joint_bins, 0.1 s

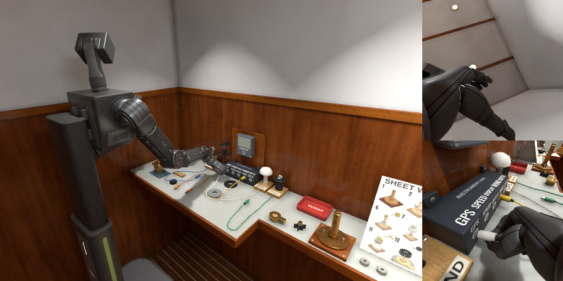R joints 27 2 -15 54 -35 -66 128, 611 -252 37, 53 5 -85, -2 -100 -7, 0, tips 9 37 101, 14 41 104, 6 38 51, -8 36 46, -18 35 43. L joints -22 13 -10 135 12 47 -87, 349 201 488, 52 50 70, 7 79 -61, 81, tips 13 10 103, 18 -89 104, 3 -90 105, -11 -90 102, -24 -88 86. Torso joints 917. Base. Camera -415 -1002 731, 72 60 -35, 63 -78 -3

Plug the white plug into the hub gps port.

129 128 128 125 128 129 129 0 128 128 128 128 128 128 128 128 128 128 128 128 128 128 128 128 128 128 128 128 128 128 255 128 128 128 128 128 128 128 128 128 128 128 128 128 128 128 128 128 128 128
